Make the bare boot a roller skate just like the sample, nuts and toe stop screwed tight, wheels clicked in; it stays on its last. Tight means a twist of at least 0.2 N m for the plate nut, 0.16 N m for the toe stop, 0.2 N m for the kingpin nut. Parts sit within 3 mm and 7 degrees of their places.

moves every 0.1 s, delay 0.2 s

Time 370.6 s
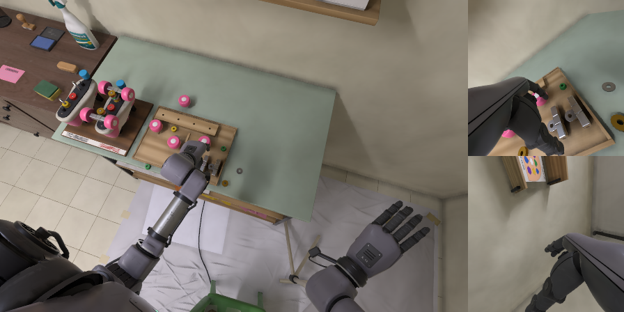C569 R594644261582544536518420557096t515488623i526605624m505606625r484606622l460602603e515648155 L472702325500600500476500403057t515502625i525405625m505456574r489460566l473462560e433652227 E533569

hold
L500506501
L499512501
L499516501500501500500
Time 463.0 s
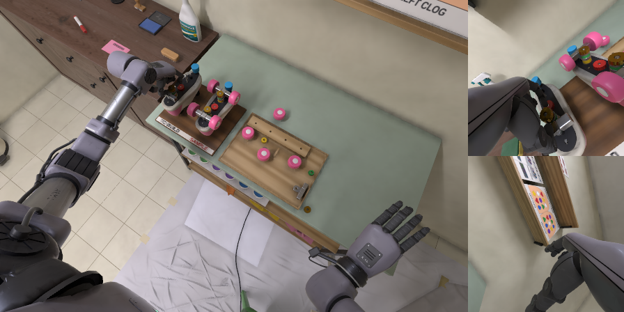C569 R593639262582544536518420557096t515488623i526605624m505606625r484606622l460602603e514643156 L444674388501600499452500412020t515479608i523432609m505456565r488458557l472461552e408630289 E533569

L499500499500449501500t501498500m500500505
L499500499500448501500t500499500m500500504r500500502l500500502
L500500499500448501500
L500501499500448502500
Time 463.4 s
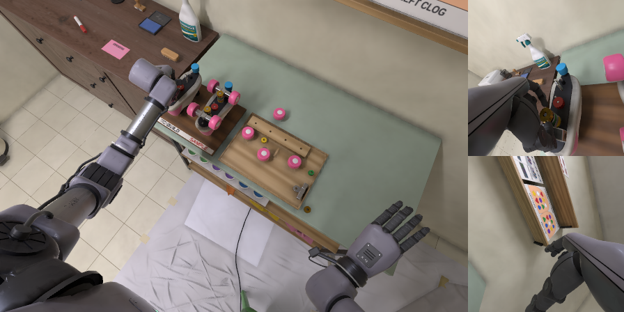C569 R593639262582544536518420557096t515488623i526605624m505606625r484606622l460602603e514643156 L443674388502600499525499403017t516476608i523432609m505457572r489460564l473462558e424636287 E533569

L500500499499448502500m500500501
L501500498499449501500
L501500498499449501500
L501500499498449501500
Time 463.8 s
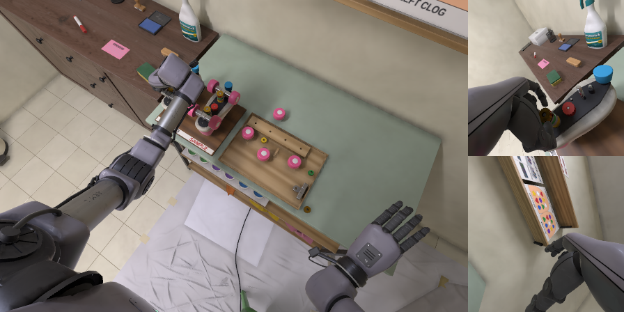C569 R593639262582544536518420557096t515488623i526605624m505606625r484606622l460602603e514643156 L443674387502600501586499449017t515476608i523432609m505456574r489460565l473462559e443630297 E533569

L501498499498464502500
L501497498499485502500r500500501l500500501
L500500497
hold
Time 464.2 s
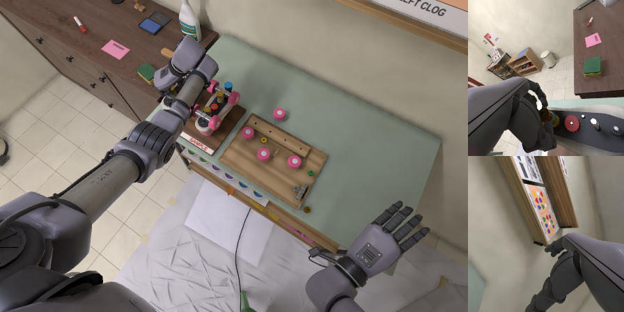C569 R592642262582544537518420557096t515488623i526605624m505606625r484606622l460602603e514646154 L442677385501600501600499508017t515476608i523432610m505456574r489460565l473462559e453620306 E533569

hold
hold
hold
Lt500497500i500503500
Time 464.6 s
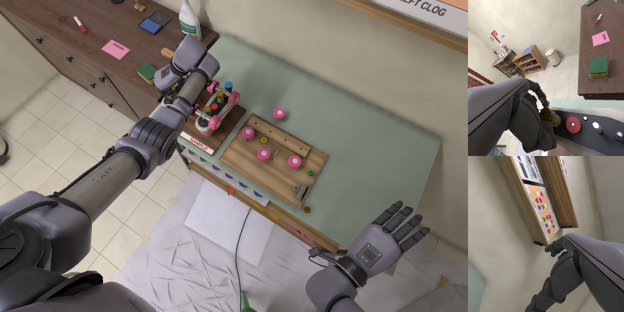C569 R593639263582544536518420557096t515488623i526605624m505606625r484606622l460602603e514643156 L443674387500600500600500508017t515476608i523432609m505456574r489460566l473462560e454617308 E533569

L499500500t500495500i499505500
hold
Lt500502500i499505500
Li499505500
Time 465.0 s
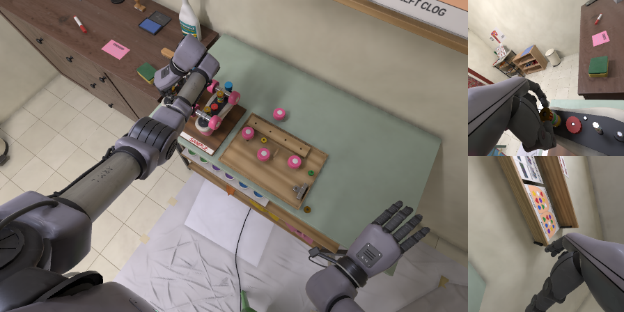C569 R593639262582544536518420557096t515488623i526605624m505606625r484606622l460602603e514643156 L443674386500600500600500508013t515473608i522435610m505456574r489460566l473462560e454617308 E533569

Lt500502500i499505500
Lt501497499i500501499r500500499l500500499
L501500500500504499500t501493498i500502498m500500497r500500497l500500498
L500501500500522499500t501491497i500504496l500500497
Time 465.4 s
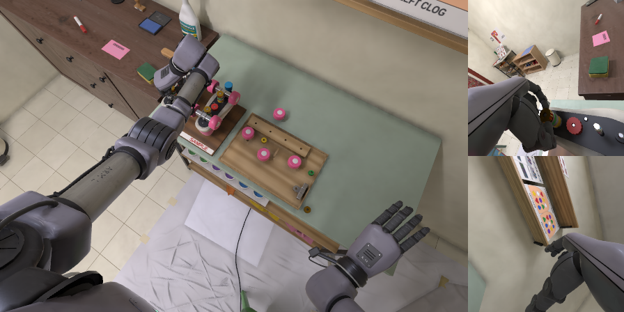C569 R593639262582544536518420557096t515488623i526605624m505606625r484606622l460602603e514643156 L443674386500600500600500508013t515476609i522440610m505456574r489460566l473462560e454617308 E533569

L499501501500540500500i500506497m500500497r500500497
L499500501500549500500t500492498i499508497m500500497r500500497l500500498
L499500501500550500500m500500497l500500498
L499500501501551500500m500500497r500500497l500500498
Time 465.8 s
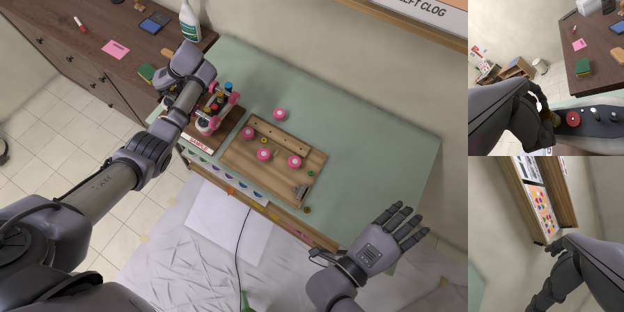C569 R592642261582544537518420557096t515488623i526605624m505606625r484606622l460602603e514646154 L441678384501600499595499468010t516472608i522439609m505456571r489460563l473462557e443633295 E533569

L499500501501552499500m500500497l500500498
L500500501501552499500m500500497r500499497l500499498
L500500501501551499500
L500500501500551499500m500500497r500499498l500499498
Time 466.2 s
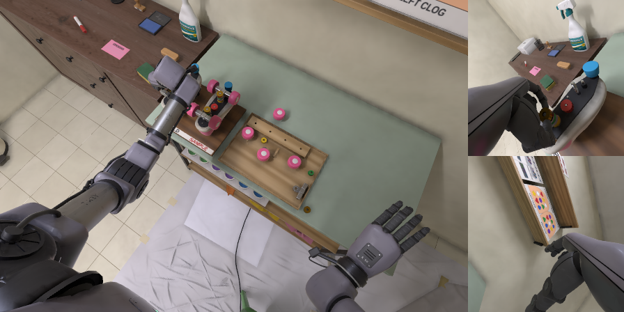C569 R592642261582544537518420557096t515488623i526605624m505606625r484606622l460602603e514646154 L441677385500600499545499411010t515472608i522439610m505456567r489459559l473462554e425639285 E533569

L500500501500551499500
L500500501500549498500m500499498r500499498l500499498
L501500501500547498500
L501500501500545498500
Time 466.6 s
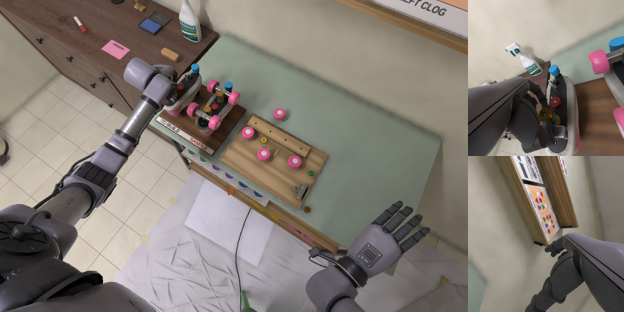C569 R593639263582544536518420557096t515488623i526605624m505606625r484606622l460602603e514643156 L443674388499600499469499405010t515472608i522439610m505456564r488458557l473461552e409630289 E533569

L501500501500544499500
L501500501500545499500
L501500500500543499500
L501500500499540499500
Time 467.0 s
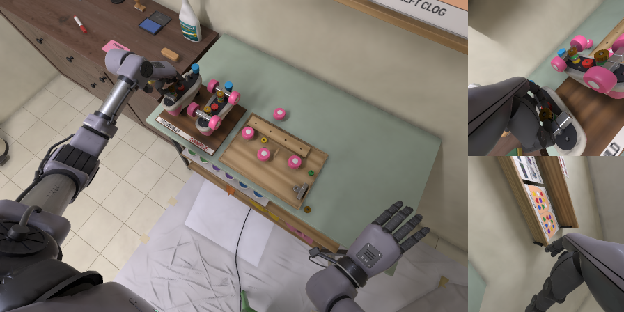C569 R593639262582544536518420557096t515488623i526605624m505606625r484606622l460602603e514643156 L444675388499600500416499446010t515472608i522440610m505455563r488458556l472460551e408622299 E533569

L501500500499537499500
L502499500499527499500
L502499499499514499500
hold
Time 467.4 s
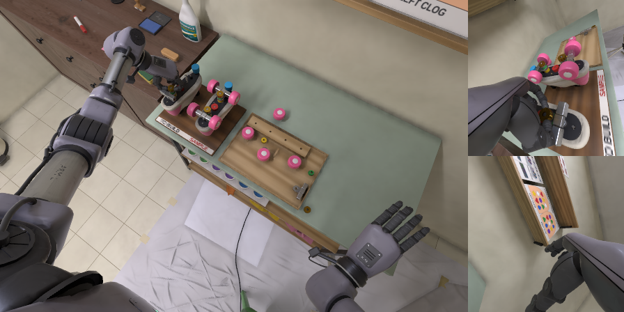C569 R593639262582544536518420557096t515488623i526605624m505606625r484606622l460602603e514643156 L444675388500600501400500501010t515472608i522440609m505455563r488458556l472460551e422610314 E533569

hold
Lt502495499i500505498r500499500l500499500
Lt502497499i500503498r500500501
Lt501498500i500502499m500500501l500500501
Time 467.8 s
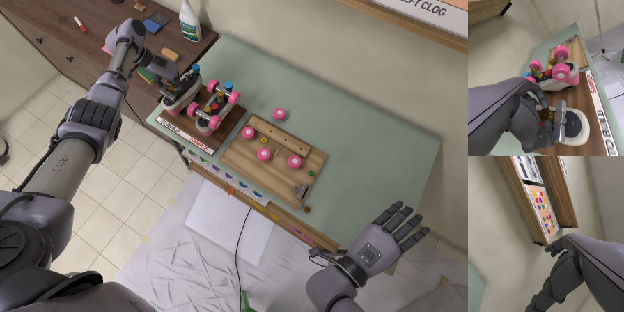C569 R593639263582544536518420557096t515488623i526605624m505606625r484606622l460602603e514643156 L444675388501600500400501508010t514472608i522440610m505455563r488458556l472460551e424609315 E533569

L501500501500499500500t500499499i500501499m500500501l500501500
L500500502500496500500t499500500i500501500m500500499r500500499
L499500502500484501500i500500499m500500499
L499500502500472501500t499501500i500499500
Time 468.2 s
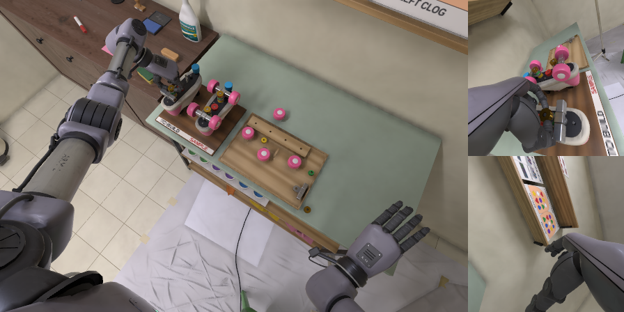C569 R593639262582544536518420557096t515488623i526605624m505606625r484606622l460602603e514643156 L444674388501600500400501507011t515473609i522439610m505455564r488458557l472460551e424609315 E533569

L499501499500465500500t500501499
L499501500500460499500t500504499i500497500
L499501499500457499500t501506500i501493500m500501504r500501503l500501502
L499501499500457500500m500501506r500501505l500501504
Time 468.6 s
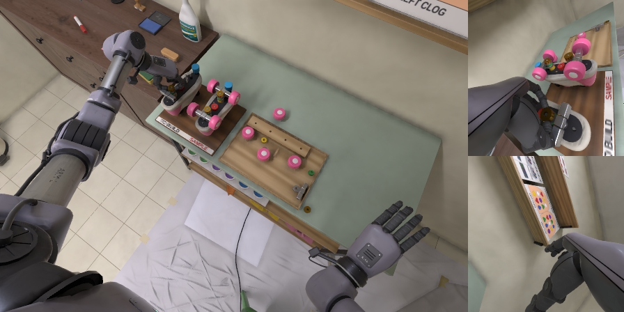C569 R593639263582544536518420557096t515488623i526605624m505606625r484606622l460602603e514643156 L444674388499600499407499463014t514474608i522437610m505455563r488457555l472461551e410621301 E533569

L499501499501457500500t501501500i500496500m500500506r500501505l500501505
L499501500501455500500m500500506r500501506l500501505
L499501499500453500500t501498500i500501500m500500505r500501505l500501504
L499501500500452501500m500501504r500501504
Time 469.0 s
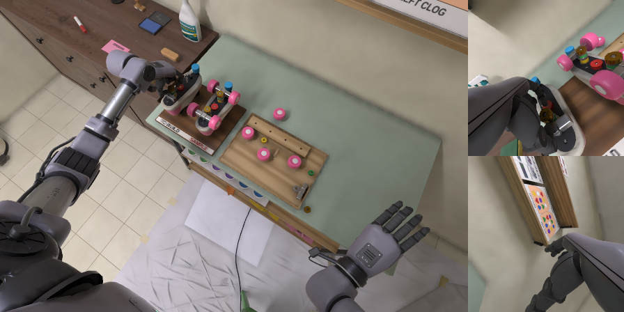C569 R593639263582544536518420557096t515488623i526605624m505606625r484606622l460602603e514643156 L443674388500600499449500414021t515479608i523431610m505456569r488459561l473462555e407629290 E533569

L498501500500451501500t500498501l500500502
L499501499500449501500m500500501r500500501
L499501499500450502500t500499500r500500501
L500501499499449502500
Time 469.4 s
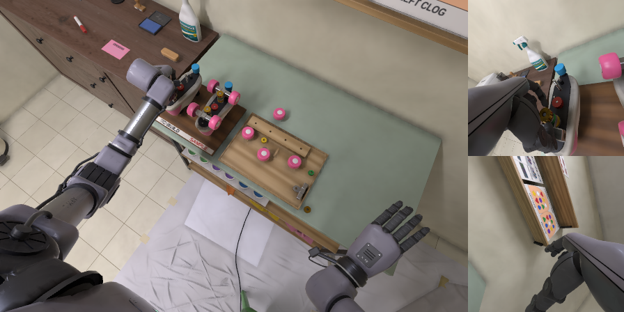C569 R593639262582544536518420557096t515488623i526605624m505606625r484606622l460602603e514643156 L443674388502600499519499402018t515477608i523432610m505457573r489460565l473462559e422636287 E533569

L500500498499449502500
L500500498499450502500
L501500499499450502500t500499500
L501500499498449501500
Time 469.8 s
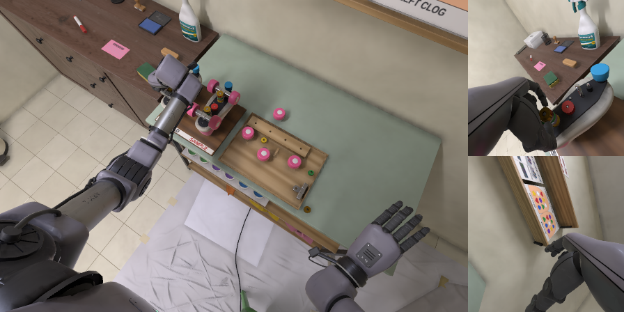C569 R593639263582544536518420557096t515488623i526605624m505606625r484606622l460602603e514643156 L443675387502600501582499442017t515476608i523432610m505457574r489460566l473462560e441632295 E533569

L502499499498461501500
L500498498499482502500
hold
hold
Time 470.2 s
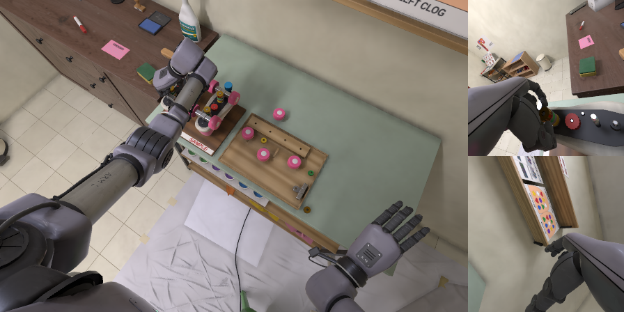C569 R592642262582544537518420557096t515488623i526605624m505606625r484606622l460602603e514646154 L441678385501600501600499502017t516476608i523432610m505457574r489460566l473462560e451622304 E533569

hold
Li500501500
Lt500496500i500505500
hold
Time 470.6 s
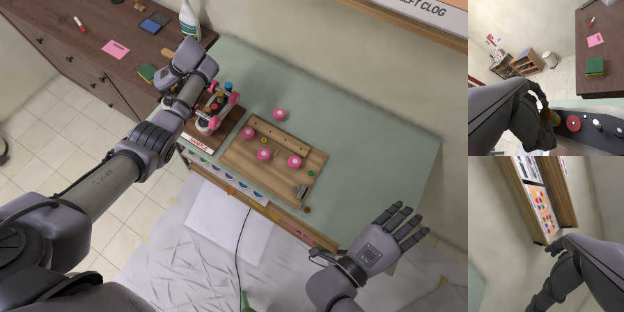C569 R593639262582544536518420557096t515488623i526605624m505606625r484606622l460602603e514643156 L443674386500600500600500502016t516475608i523432610m505457574r489460566l473462560e453619307 E533569

Lt500496500i500505500
Lt500502500i500505500
Lt500502499i500501499
Lt501498499i500503498m500500499r500500499l500500499
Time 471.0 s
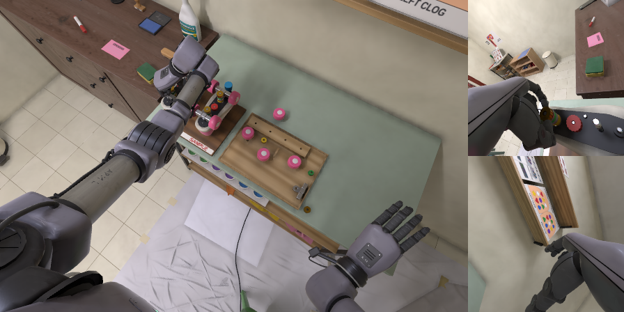C569 R593639262582544536518420557096t515488623i526605624m505606625r484606622l460602603e514643156 L443674386500600500600500502011t515473609i522437610m505457574r489460566l473462560e453619307 E533569

Lt501494498i500505497m500500497r500500497l500500497
L501500500500501500500t501496499i500503498
L500500501500517500500t500496499i500505498m500500497r500500497
L500500502500538499500m500500497r500500497l500500498
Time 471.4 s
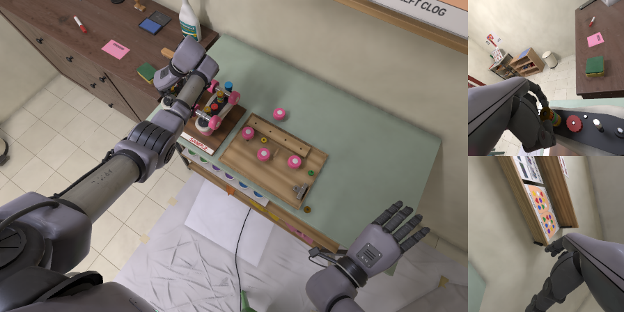C569 R593639262582544536518420557096t515488623i526605624m505606625r484606622l460602603e514643156 L443675386500600500600500502010t516473608i522438609m505456571r489460564l473462557e453619307 E533569

L499500501500548499500m500500497l500500498
L500500501500551500500t500496499i499506498m500500497r500500497l500500498
L500500502501551500500t500495499m500500497r500499497l500500498
L500500502501550499500t501494498i500507497m500500497l500499498
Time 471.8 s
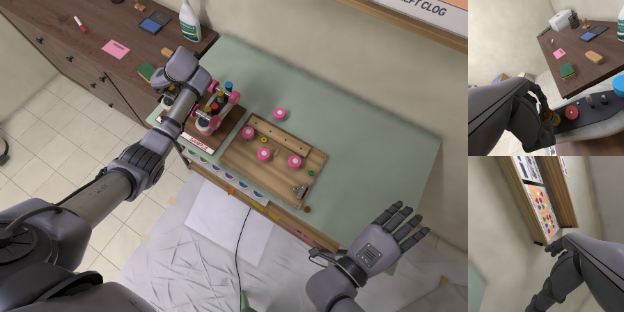C569 R593639263582544536518420557096t515488623i526605624m505606625r484606622l460602603e514643156 L443675387500600499580499440010t515472608i522438609m505456568r489460560l473462555e440633294 E533569

L500500501500551499500t501493498m500500497r500499498l500499498
L501500501500551499500r500499498l500499498
L501500501501550499500m500499498
L501500501501550498500r500499499l500499499
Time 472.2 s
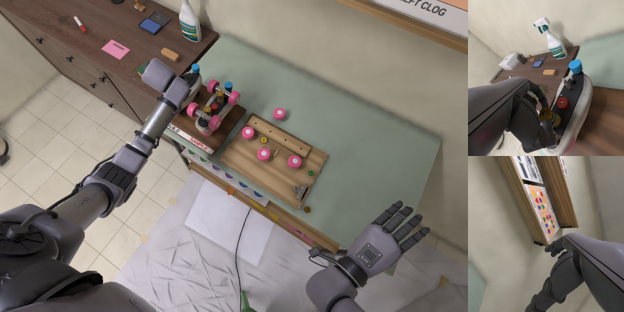C569 R593639263582544536518420557096t515488623i526605624m505606625r484606622l460602603e514643156 L443675388499600499516499401010t515472608i522439609m505456564r488458557l473461552e421635287 E533569

L501500501500549498500
L501500501500546498500
L501500501500545498500
L501500501500544499500
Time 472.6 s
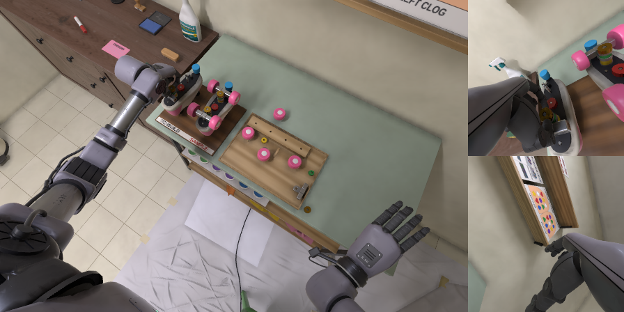C569 R593639262582544536518420557096t515488623i526605624m505606625r484606622l460602603e514643156 L444675388499600500445499416010t515472608i522439609m505455563r488458556l472460551e407628291 E533569

L501500501499544499500
L501500500499544499500
L501499500500539499500
L501499500499534499500
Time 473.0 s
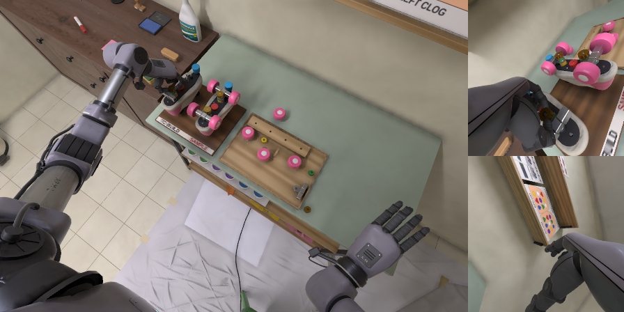C569 R593639263582544536518420557096t515488623i526605624m505606625r484606622l460602603e514643156 L444675388499600500405499468010t516472608i522439609m505455563r488458556l472460551e412619303 E533569

L501499500499529499500
L502499499499518499500
hold
hold
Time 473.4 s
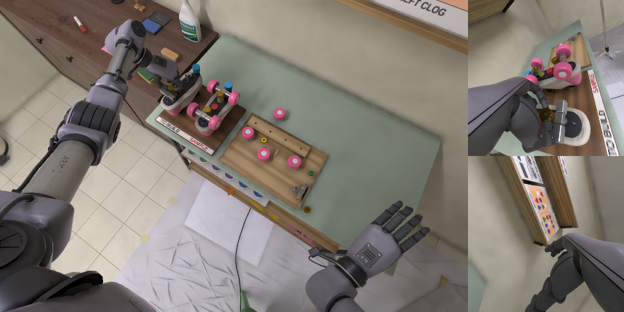C569 R593639263582544536518420557096t515488623i526605624m505606625r484606622l460602603e514643156 L444675388501600500400501509010t516472608i522439609m505455563r488458556l472460551e425608316 E533569

hold
L501499500
Lt501495498i500505497
L500499501500499500500t500498499i500502499
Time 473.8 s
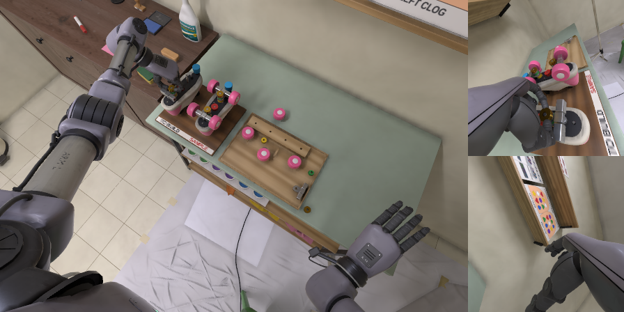C569 R593639262582544536518420557096t515488623i526605624m505606625r484606622l460602603e514643156 L444675388501600500400501510010t515472608i522439609m505455563r488458556l472460551e426607317 E533569

L500499502500496500500t500501500i500499500
L499500502500486501500
L499500502500475501500t500501500i500499500
L499501499499469500500t500501500i500499500
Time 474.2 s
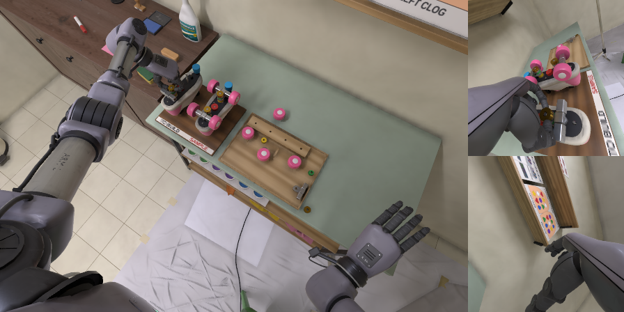C569 R593639263582544536518420557096t515488623i526605624m505606625r484606622l460602603e514643156 L444674389500600500400500500012t515473608i522437610m505455563r488458556l472460551e422611313 E533569

L498501499500462499500t500503500i500497500
L499501500500457499500t500505500i500494499m500501503r500501503l500501502
L499501499500456500500m500501507r500501505l500501504
L500501499500456500500i500497500m500502507r500501505l500501505
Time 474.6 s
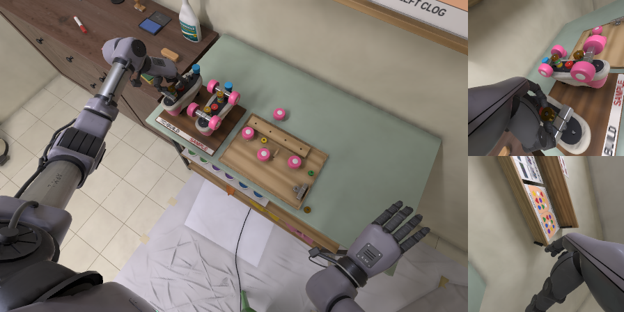C569 R592642261582544537518420557096t515488623i526605624m505606625r484606622l460602603e514646154 L442678386500600499416499447017t515476608i523434610m505456564r488458557l472461552e407625297 E533569

L500501499501455500500t501499500m500500506r500501505l500501505
L499501499501453500500m500500505r500501505l500501504
L499501499500451501500t501498500
L499501500500450501500t500498500
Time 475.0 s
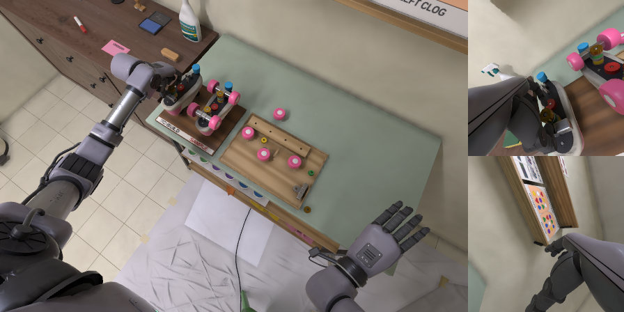C569 R593639262582544536518420557096t515488623i526605624m505606625r484606622l460602603e514643156 L443674388501600499468499405019t515478608i523431609m505457572r489459564l473462558e409631289 E533569

L499501500500449501500t500498500l500500501
L499501499500449502500
L500501498500450502500
L501500498499449502500
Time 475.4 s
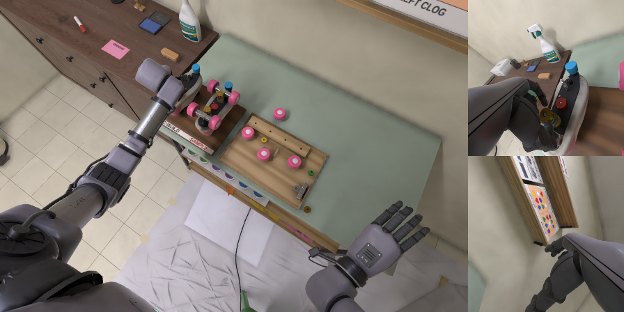C569 R593639262582544536518420557096t515488623i526605624m505606625r484606622l460602603e514643156 L443675388502600499542499409017t516476608i523431609m505457574r489460566l473462559e427636288 E533569

L500500499499449502500
L501500499499448502500
L501500499499449502500
L501499498499456501500
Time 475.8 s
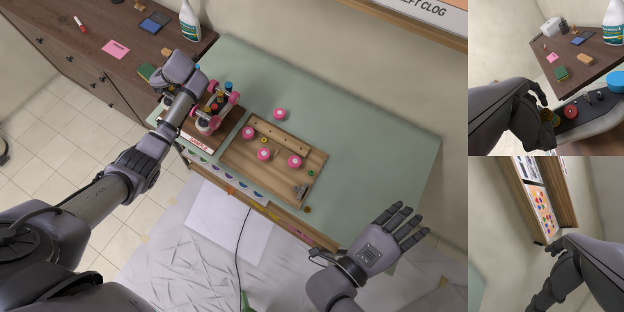C569 R593639262582544536518420557096t515488623i526605624m505606625r484606622l460602603e514643156 L443675387502600500593499465017t516476608i523431610m505457574r489460566l473462560e445629298 E533569

L501498498499474501500
hold
hold
hold
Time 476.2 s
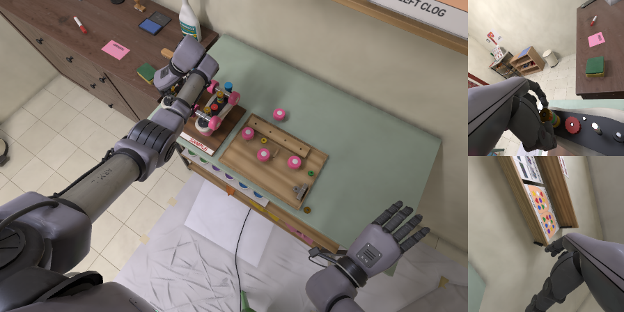C568 R592642261582544537518420557096t515488623i526605624m505606625r484606622l460602603e514646154 L441677385501600500600499506016t516475608i523431609m505457574r489460566l473462560e452621305 E533569

hold
Lt500498500i500503500
Lt500497500i500505500
Lt500497500
Lt500502500i500505500
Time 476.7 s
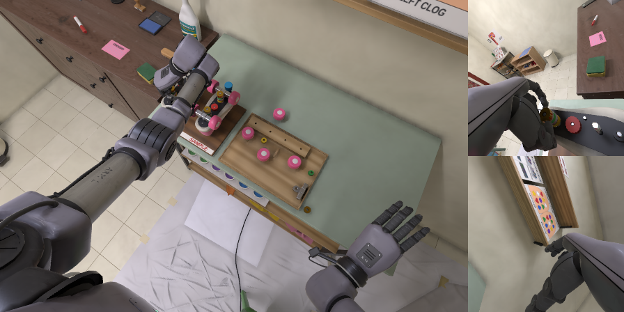C569 R593639262582544536518420557096t515488623i526605624m505606625r484606622l460602603e514643156 L443674387500600500600500505015t516475608i523433609m505457574r489460566l473462560e454618308 E533569

Lt500502500i500505500
Li500505500
L500500501500510500500t500498499i500501499
L500501501500530500500t500495499i500502498m500500497r500500498l500500498
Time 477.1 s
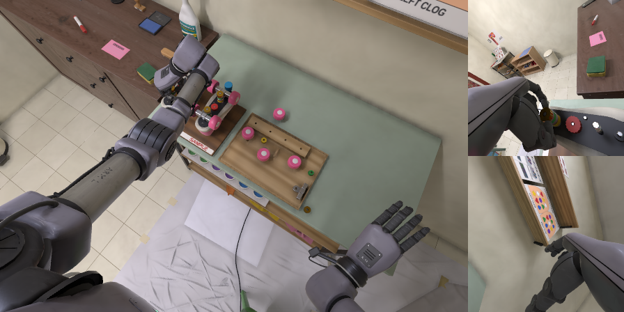C569 R593639262582544536518420557096t515488623i526605624m505606625r484606622l460602603e514643156 L443674387500600500600500505013t516475608i522439610m505457574r489460566l473462560e454618308 E533569

L499501500500545500500t500496499i500501498r500500497
L499500500500550500500i500503498m500500497l500500497
L499500501500551500500t500497499m500500497r500500497
L499500501501552499500t500497499i500505498m500500497r500500497l500500498
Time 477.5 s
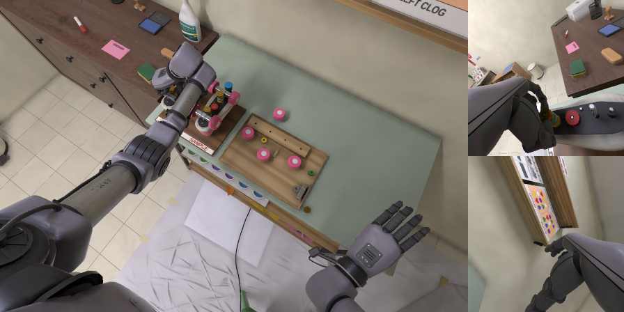C569 R592642261582544537518420557096t515488623i526605624m505606625r484606622l460602603e514646154 L441678385500600499591500458011t516473608i522438609m505457571r489460563l473462558e442634293 E533569

L499500501501552499500t500496499m500500497l500500498
L500499501500551499500t500495499i499506498m500500497r500500497l500500498
L500499501500551499500t500495498m500500497l500500498
L500500501500552498500t500493498i499508497m500500497r500499497l500499498
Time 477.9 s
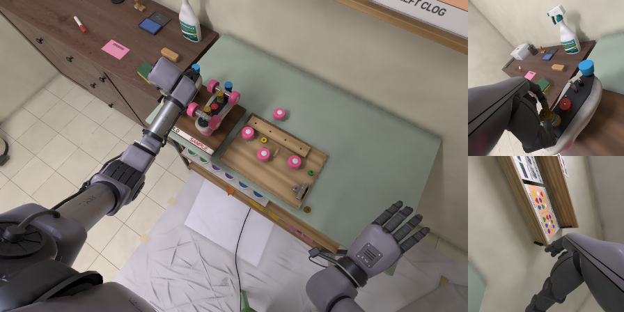C569 R593639262582544536518420557096t515488623i526605624m505606625r484606622l460602603e514643156 L443675387499600499535499406010t516473608i522439609m505457568r489460560l473462555e423636287 E533569

L500500501500551498500m500500497l500499498
L500499501500548498500m500499498r500499498l500499498
L501499501500546498500
L501499501500544498500
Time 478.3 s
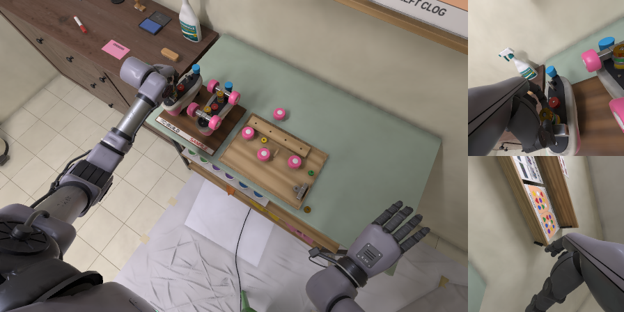C569 R593639262582544536518420557096t515488623i526605624m505606625r484606622l460602603e514643156 L443675388499600499459498409010t515472608i522439609m505457564r488459557l473462553e407629290 E533569

L500500501500544499500t501493498m500499499r500499499l500499499
L500500501500544499500
L501500501500542499500
L502500500499536499500
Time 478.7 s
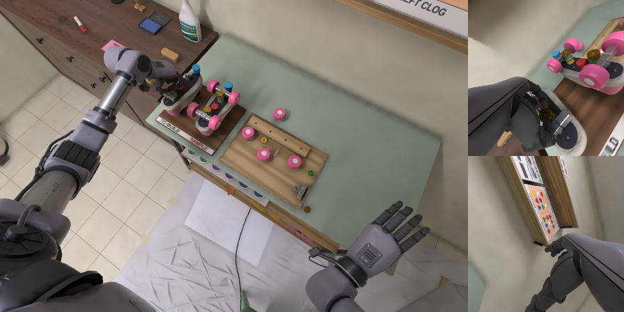C569 R593639262582544536518420557096t515488623i526605624m505606625r484606622l460602603e514643156 L444675388499600500411499455010t515472608i522439609m505455563r488458556l472461551e410620302 E533569

L502500500499532499500
L502499499499523499500
hold
L502499499
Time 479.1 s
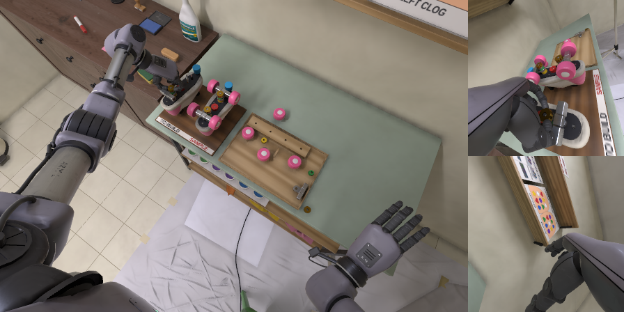C569 R593639262582544536518420557096t515488623i526605624m505606625r484606622l460602603e514643156 L444675388500600500400500505010t515472608i522439609m505455562r488457555l472460551e425608316 E533569

Lt501494498i500506497l500499500
Lt501495498i499505498
L501499500500500500500t501497499i500503499m500500501r500500501
Lm500500502r500500502l500501501
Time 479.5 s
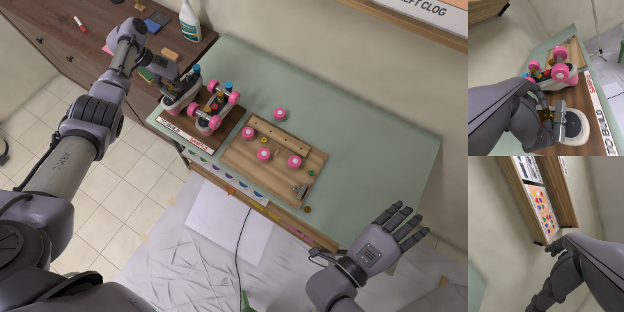C569 R593639262582544536518420557096t515488623i526605624m505606625r484606622l460602603e514643156 L444675388500600499401500510011t515473608i522439609m505455562r488457555l472460551e426607316 E533569

hold
L500500501t500498499i500503499
L500500502500499500500t500499500i500501500m500500499r500500499l500499500
L500500502500496500500t500501500i500499500l500499499
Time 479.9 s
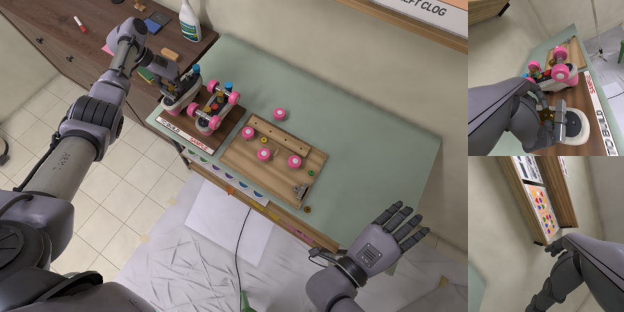C569 R593639262582544536518420557096t515488623i526605624m505606625r484606622l460602603e514643156 L444675388500600499401500510011t516473608i522439610m505455564r488457557l472460552e426607316 E533569

L499500502500485501500
L499500501500474501500t500501500
L499501499500468500500t500501500i500499500
L498501499500462499500t500504500i500497500
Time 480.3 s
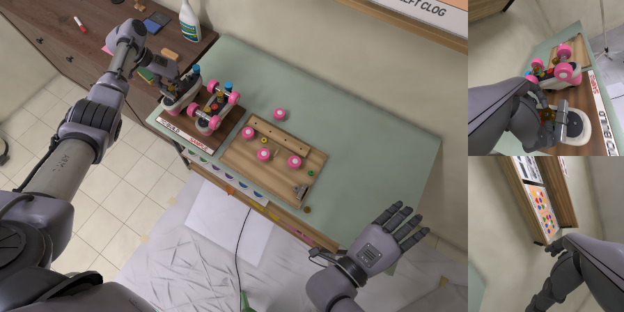C569 R593639263582544536518420557096t515488623i526605624m505606625r484606622l460602603e514643156 L444674389499600500400499494013t516474609i522437610m505455563r488457556l472460551e418615310 E533569

L499501499500458499500t500505500i501493499m500501503r500501503l500501503
L499501499500458500500m500500506r500502506l501502505
L500501499501456500500i500497500m500500506r500502507l501502506
L500501499501456500500m500500506r500501506l500501505
